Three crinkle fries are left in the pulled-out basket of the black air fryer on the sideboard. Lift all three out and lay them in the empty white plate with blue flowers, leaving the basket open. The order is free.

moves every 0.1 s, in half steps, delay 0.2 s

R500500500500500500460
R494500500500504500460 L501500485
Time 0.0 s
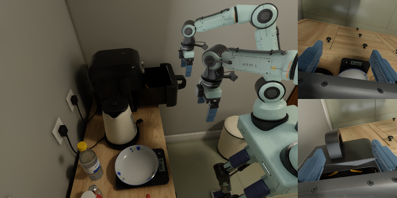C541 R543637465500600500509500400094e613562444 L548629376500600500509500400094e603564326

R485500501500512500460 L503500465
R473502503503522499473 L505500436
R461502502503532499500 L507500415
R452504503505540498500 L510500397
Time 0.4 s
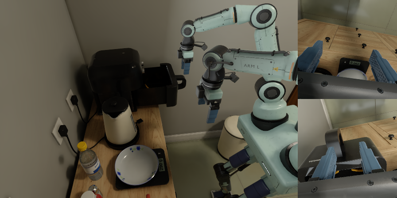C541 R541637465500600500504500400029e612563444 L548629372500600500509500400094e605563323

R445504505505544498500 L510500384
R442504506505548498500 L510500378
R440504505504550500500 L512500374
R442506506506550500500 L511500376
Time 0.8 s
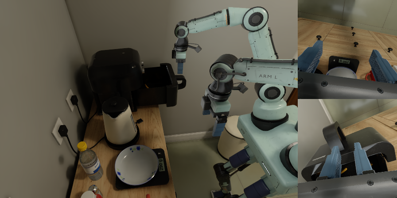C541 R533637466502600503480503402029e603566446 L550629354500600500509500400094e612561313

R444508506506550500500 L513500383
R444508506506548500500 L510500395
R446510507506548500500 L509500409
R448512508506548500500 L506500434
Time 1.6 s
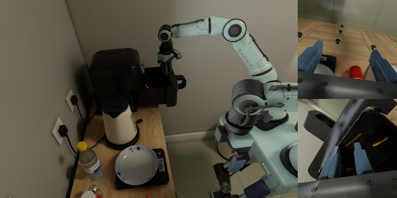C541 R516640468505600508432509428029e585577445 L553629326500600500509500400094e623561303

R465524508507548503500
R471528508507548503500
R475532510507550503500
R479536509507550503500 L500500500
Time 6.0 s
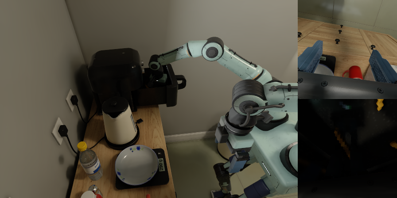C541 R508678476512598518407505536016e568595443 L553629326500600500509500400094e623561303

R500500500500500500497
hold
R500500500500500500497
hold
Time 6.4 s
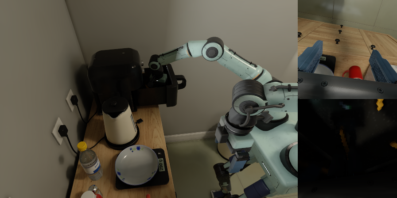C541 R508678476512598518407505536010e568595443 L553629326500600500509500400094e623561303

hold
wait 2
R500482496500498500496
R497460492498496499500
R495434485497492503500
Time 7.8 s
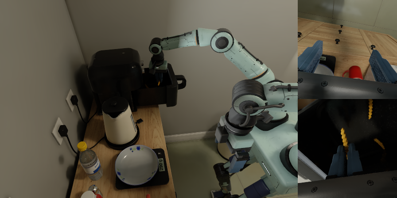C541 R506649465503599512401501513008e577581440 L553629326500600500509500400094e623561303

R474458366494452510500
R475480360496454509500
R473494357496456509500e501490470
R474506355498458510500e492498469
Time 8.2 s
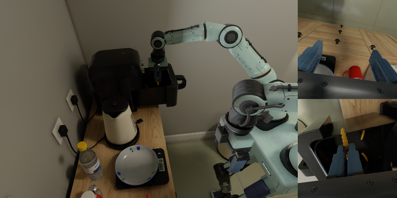C541 R502639445494600508401495488009e580577435 L553629326500600500509500400094e623561303

R472514356498458510500e486504465
R473522357501460509500e482508459
R473528357501460509500
R473534359503462510500
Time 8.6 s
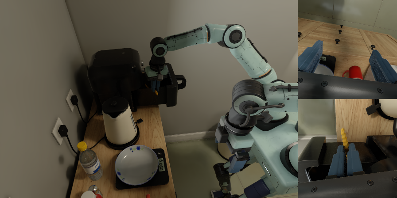C541 R498640422488599505407490465009e579577429 L553629326500600500509500400094e623561303

R472538361503462510500
R469542364503462510500
R469544364503464508500
R468548366505464508500
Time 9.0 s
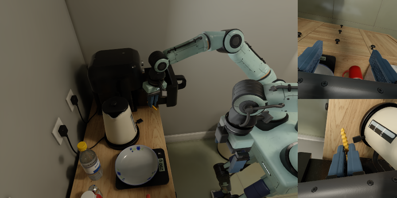C541 R493645399482598503417487445009e574580420 L553629326500600500509500400094e623561303

R465552367505464508500
R465556369505464510500
R465560373505466510500
R466562386505470508500
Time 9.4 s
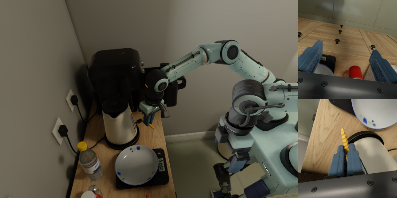C541 R488653378477597502431485429009e567589408 L553629326500600500509500400094e623561303

R470564401505474508500
R475562426504480506500
R483556450502486505500
R491540473501492503500
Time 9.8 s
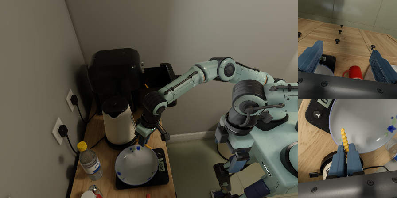C541 R483663359473596500444485418009e562600396 L553629326500600500509500400094e623561303

hold
hold
hold
hold
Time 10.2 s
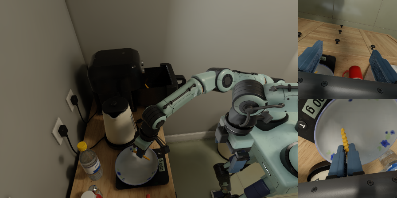C541 R481669355471596500449485416009e561604393 L553629326500600500509500400094e623561303

R500514500
R497530501
R497544501
R497548501
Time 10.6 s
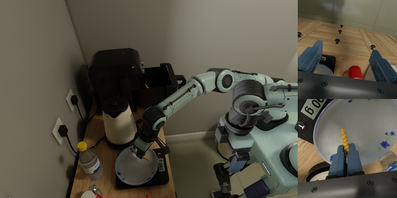C541 R481671355471596500449484416009e561605393 L553629326500600500509500400094e623561303

R498542499
R500536500
hold
hold
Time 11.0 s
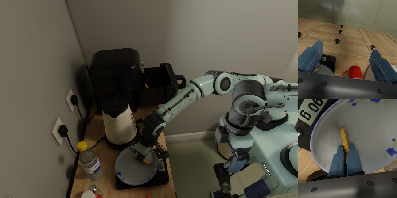C541 R481678354471596500449485416009e560607393 L553629326500600500509500400094e623561303

hold
hold
R500502500500500500510
R500500500500500500509
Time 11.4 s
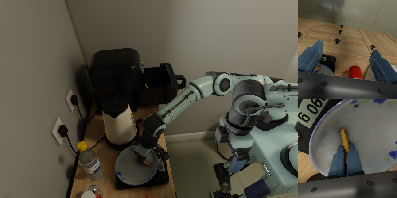C541 R481679355471596500449485416009e560608393 L553629326500600500509500400094e623561303

hold
hold
hold
hold
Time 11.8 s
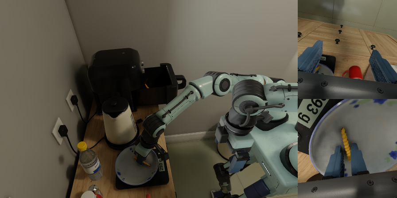C541 R481679355471596500449485416018e560608393 L553629326500600500509500400094e623561303

R500484506
R502466516
R507446537502502501500
R512434558504504501500
R517428584505504504500
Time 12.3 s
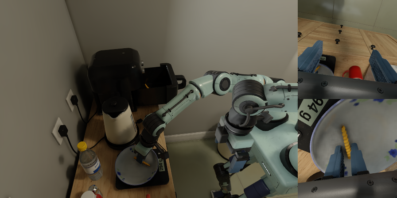C541 R481676356471596500449484416018e561604395 L552629326500600500509500400094e623561303

R522424600505506504510
R524426612505506504500e538418581
R523428618506506502500
R524432621506506502500
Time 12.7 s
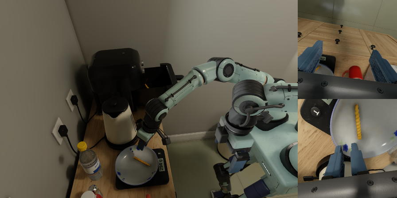C541 R483665369469595503447485417028e566591405 L553629326500600500509500400094e623561303

R526436623506506502500
R525440625505506504500
R524442627507506505500
R523446631507508505500
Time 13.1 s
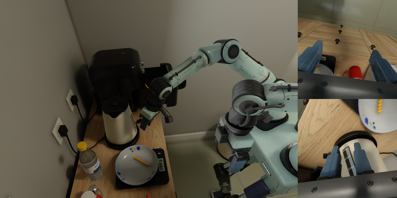C541 R487654389468594507444487418028e573581417 L553629326500600500509500400094e623561303

R523450631507508503500
R524458633507508503500
R523462635507506503500
R522470637507508505500
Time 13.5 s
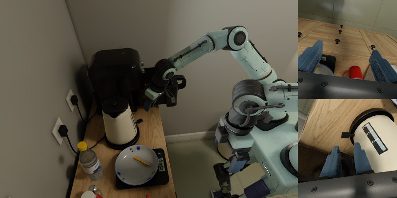C541 R491645409465593511441488420028e581574427 L553629326500600500509500400094e623561303

R520478638507508505500
R517488639507508505500
R515498641507508505500
R511512639507508505500
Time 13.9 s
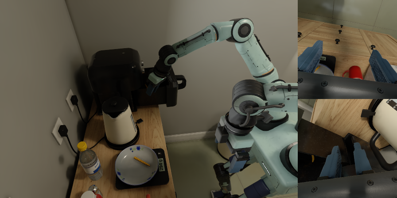C541 R494640431464592516438489422028e588570435 L553629326500600500509500400094e623561303

R509526638509508504500
R502542634509508504500
R496554629509510504500
R488570622509510504500
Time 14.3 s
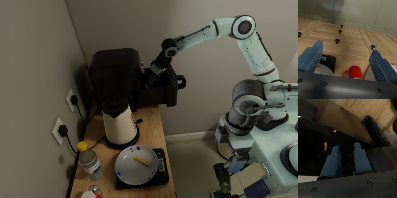C541 R496643454462590522435491424028e590571440 L553629326500600500509500400094e623561303

R483578611509510504500
R478582597508508501500
R474580580508508501500
R475570561506506500500
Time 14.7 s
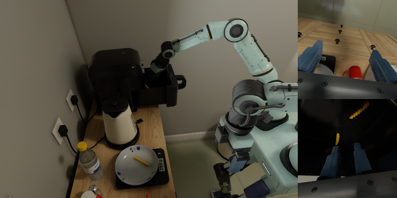C541 R494654473462588528431494428028e584577443 L553629326500600500509500400094e623561303

R478558545506506500500
R486538527504504501500
hold
hold
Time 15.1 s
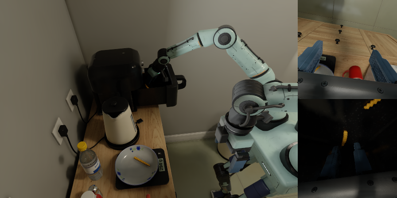C541 R490665483463587532429496430028e577584445 L553629326500600500509500400094e623561303

hold
hold
R493514508502500501500
R485528516503502499500
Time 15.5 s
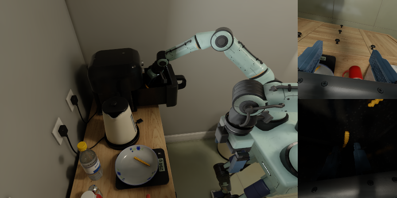C541 R490666484463587533428496430028e577585445 L553629326500600500509500400094e623561303

R480544524504502500500
R476552523
R479548520
R484538515
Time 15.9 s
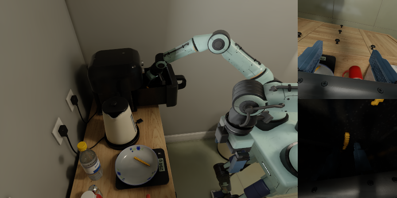C541 R487672487464586535428498431028e573590445 L553629326500600500509500400094e623561303

R489522506
hold
R497504501
hold
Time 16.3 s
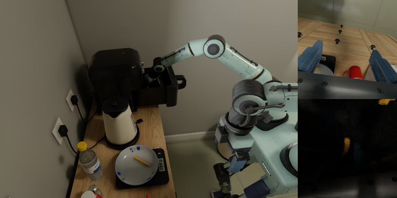C541 R485677489464586535428498431028e570594446 L553629326500600500509500400094e623561303

hold
hold
R500500500500500500497
R500500500500500500496
hold
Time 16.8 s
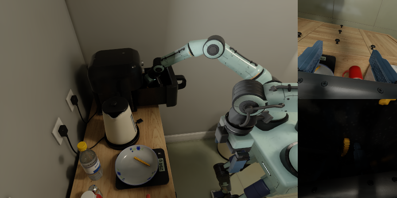C541 R485677489464586535428498431027e570594446 L553629326500600500509500400094e623561303

R500500500500500500497
hold
R500500500500500500497
hold
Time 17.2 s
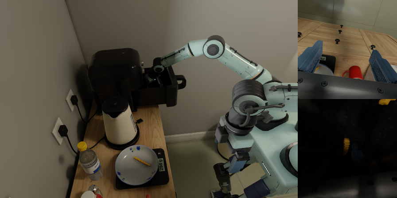C541 R485677489464586535428498431021e570594446 L553629326500600500509500400094e623561303

R500500500500500500497
hold
R500500500500500500497
hold
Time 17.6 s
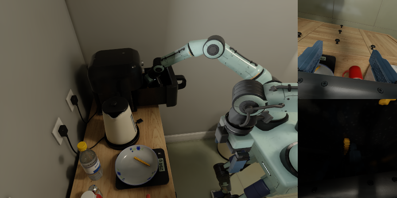C541 R485677489464586535428498431015e570594446 L553629326500600500509500400094e623561303

R500500500500500500497
hold
hold
hold
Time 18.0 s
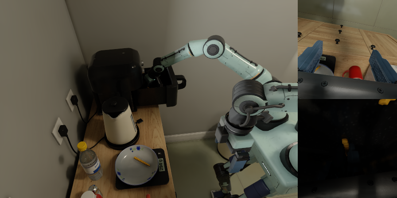C541 R485677489464586535428498431009e570594446 L553629326500600500509500400094e623561303

hold
R507484494
R516466487
R525444475498496499500
R531428463496492499500
R535416449496490499500
R534408438496488499500
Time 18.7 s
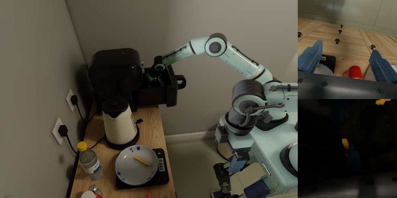C541 R487671487463586535428498430009e574588445 L553629326500600500509500400094e623561303

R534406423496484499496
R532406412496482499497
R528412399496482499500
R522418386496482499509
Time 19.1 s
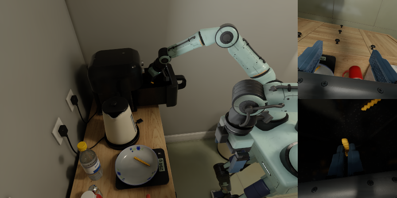C541 R493657476461587530434496425010e584576443 L553629326500600500509500400094e623561303

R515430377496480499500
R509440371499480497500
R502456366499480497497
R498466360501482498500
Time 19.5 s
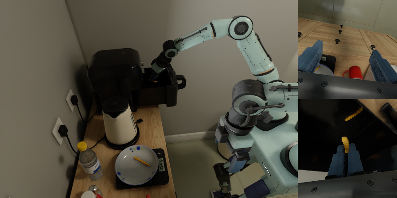C541 R496644458459588524442495419009e592570439 L553629326500600500509500400094e623561303

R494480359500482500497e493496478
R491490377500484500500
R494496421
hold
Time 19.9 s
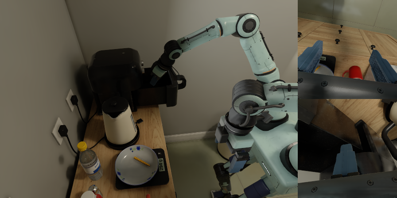C541 R496638436457588520451496413000e592568436 L553629326500600500509500400094e623561303

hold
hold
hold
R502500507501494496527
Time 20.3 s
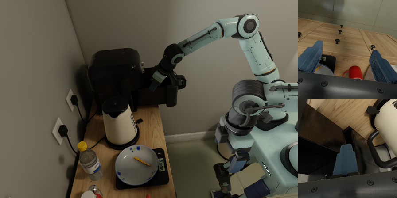C541 R495638429457588518454496411000e591568435 L553629326500600500509500400094e623561303

R502502516504486495500
R504502529507476492500
R505504536509466488500
R506504545509460486500
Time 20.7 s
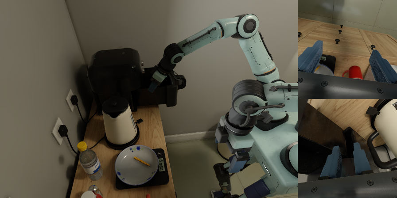C541 R495638430457589518458498409027e592569435 L553629326500600500509500400094e623561303

R506506547510456485500
R507506548510454485500
R507508548510454485500
R508508546510452485500
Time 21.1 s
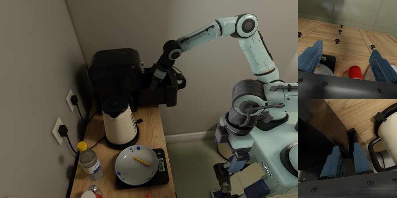C541 R496639437461591514478505403027e592569438 L553629326500600500509500400094e623561303

R506508545509452486500
R506508545509452486500
R507510543507452488500
R508512541507452488500
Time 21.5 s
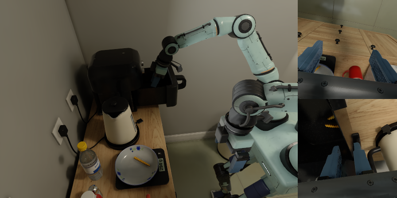C541 R498640444466593509505511401027e591571441 L553629326500600500509500400094e623561303

R508514540507450488500
R508516535506450490500
R507516533506450490500
R506520528505450491500
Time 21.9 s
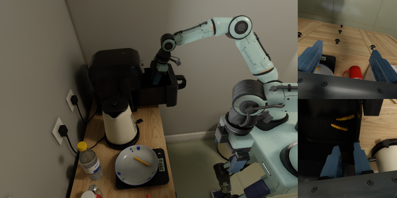C541 R499642451470595504532514406027e590573444 L553629326500600500509500400094e623561303

R508522524504450491500
R507524522503450493500
R508526518503450493500
R507528515503450493500
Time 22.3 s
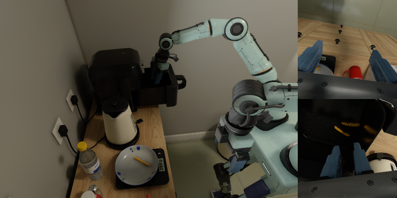C541 R500645456475597499558514419027e587576447 L553629326500600500509500400094e623561303

R508530514503450493500
R505534508500450494500
R505536504500450496500
R506538502498450495500
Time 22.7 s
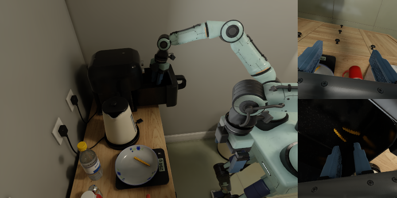C541 R501650458480598494578512439027e585579450 L553629326500600500509500400094e623561303

R505540498498450495500
R503542497498450495500
R500546494497450497500
R498544493497454497500
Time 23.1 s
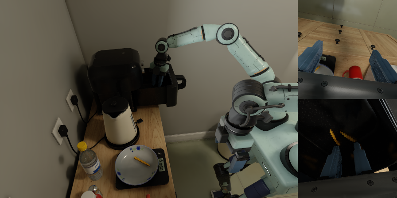C541 R502656458486598488592509463027e582584452 L553629326500600500509500400094e623561303

R497542492497458497500
R497538490497466497500
R496532494496472499500
R498520495
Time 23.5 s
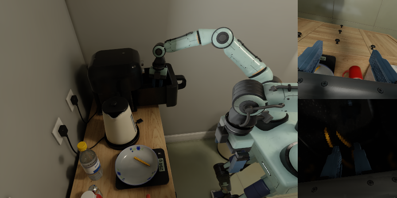C541 R502663457491598484599507488027e578589454 L553629326500600500509500400094e623561303

hold
hold
hold
hold
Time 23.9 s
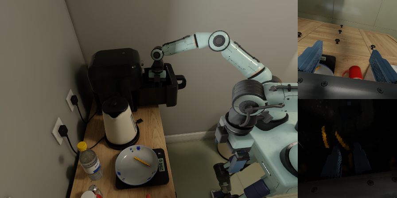C541 R501666456494598481600506497027e577591455 L553629326500600500509500400094e623561303

R496508499498494499500
R493514497498488499500
R490526494498480499500
R484534492496478499500
R483542489496478499500
